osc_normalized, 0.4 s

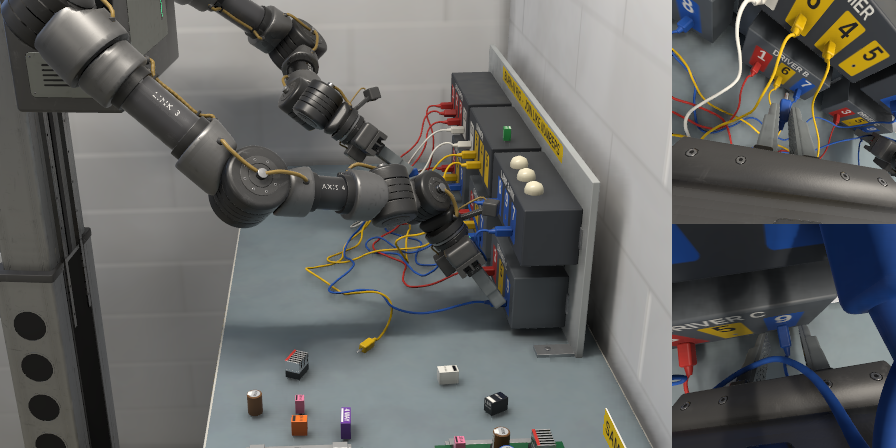R 725 -152 56, 59 -8 -80, 12 -98 18, 37. L 564 150 164, 79 3 -62, 28 -91 32, 13. Base. Camera 614 -1563 813, -10 91 -41, 99 10 -2

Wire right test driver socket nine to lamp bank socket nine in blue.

[-0.015, 0.000, 0.028, 0.000, 0.000, 0.000, 0.33, 0.000, 0.000, 0.000, 0.000, 0.000, 0.000, 1.00, 0.000, 0.000, 0.000]
